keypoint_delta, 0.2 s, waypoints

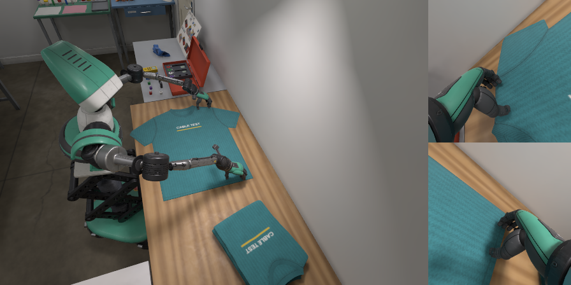R 147 1070 726, -1 100 0, 95 1 30, 60, tips 15 10 125, 21 84 125, 4 85 125, -12 86 122, -28 87 109. L -33 1068 1295, 0 100 2, -95 0 -30, 60, tips 15 -10 125, 21 -84 125, 4 -84 125, -12 -85 121, -27 -84 111. Base. Camera 1100, 3 74 67, 100 -4 0

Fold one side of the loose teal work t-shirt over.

R500506500496501499505501502t500500500i500500499m500500500r500500500 L500505499495501499504501502t500500500i500500500m500500500r500500500l499497498 B500500500
